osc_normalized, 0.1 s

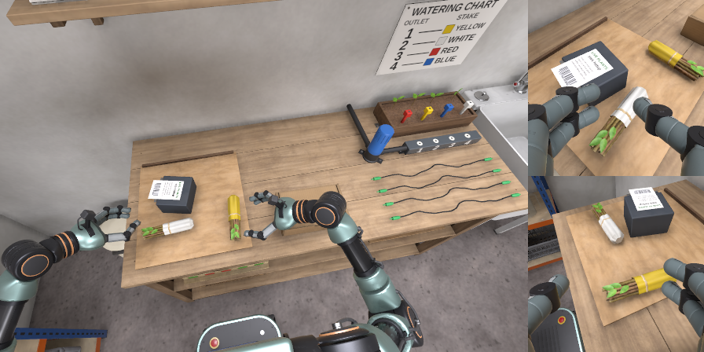R 435 -144 210, 30 77 -56, 94 -35 1, 86, tips 0 -52 145, 12 51 146, -12 51 147. L 492 207 209, 53 -62 -59, -77 -64 -2, 30, tips 0 24 145, 12 -22 147, -12 -23 147. Base. Camera 142 -121 922, 51 -10 -86, -18 -98 0

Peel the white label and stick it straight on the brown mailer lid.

[-0.001, 0.003, 0.001, 0.000, 0.000, 0.000, -0.36, 0.000, 0.000, 0.000, 0.000, 0.000, 0.000, 0.000, 0.000, 0.000, -0.001, 0.002, 0.000, 0.000, 0.000, 0.000, 0.52, 0.000, 0.000, 0.000, 0.000, 0.000, 0.000, 0.000, 0.000, 0.000, -0.004, 0.136, -0.003]
